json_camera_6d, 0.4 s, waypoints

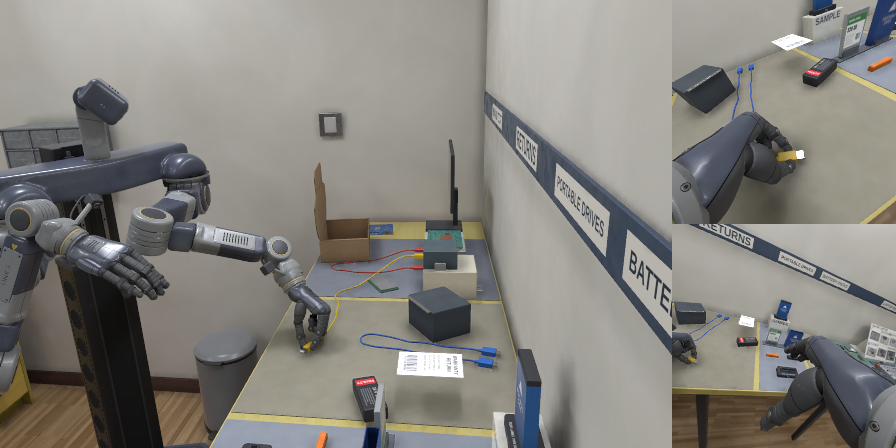R -361 122 1008, 48 79 38, 78 -19 -60, 96, tips 15 -12 123, 21 106 124, 4 106 125, -13 107 122, -28 104 102. L -61 281 1262, -8 99 -9, -95 -5 31, 3, tips 15 -32 125, 20 -56 126, 7 -43 66, -10 -40 59, -21 -40 53. Base. Camera 656, -6 -95 -30
{"right": {"position": [-0.361, 0.122, 1.008], "rotation": [0.399, -0.584, 0.707, 0.780, -0.189, -0.596], "gripper": 0.096, "thumb": [0.015, -0.012, 0.123], "index": [0.021, 0.106, 0.124], "middle": [0.004, 0.106, 0.125], "ring": [-0.013, 0.107, 0.122], "little": [-0.028, 0.104, 0.102]}, "left": {"position": [-0.061, 0.281, 1.262], "rotation": [-0.306, -0.108, -0.946, -0.949, -0.046, 0.312], "gripper": 0.003, "thumb": [0.015, -0.032, 0.125], "index": [0.020, -0.056, 0.126], "middle": [0.007, -0.043, 0.066], "ring": [-0.010, -0.040, 0.059], "little": [-0.021, -0.040, 0.053]}, "base": [0.000, 0.000, 0.000]}

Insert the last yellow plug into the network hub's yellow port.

{"right": {"position": [-0.361, 0.122, 1.008], "rotation": [0.399, -0.583, 0.708, 0.781, -0.189, -0.596], "gripper": 0.096, "thumb": [0.015, -0.012, 0.123], "index": [0.021, 0.106, 0.124], "middle": [0.004, 0.106, 0.125], "ring": [-0.013, 0.107, 0.122], "little": [-0.028, 0.104, 0.102]}, "left": {"position": [-0.054, 0.244, 1.259], "rotation": [-0.275, -0.105, -0.956, -0.960, -0.033, 0.280], "gripper": 0.000, "thumb": [0.020, -0.055, 0.116], "index": [0.020, -0.035, 0.116], "middle": [0.007, -0.044, 0.063], "ring": [-0.010, -0.041, 0.056], "little": [-0.021, -0.041, 0.052]}, "base": [0.000, 0.000, 0.000]}
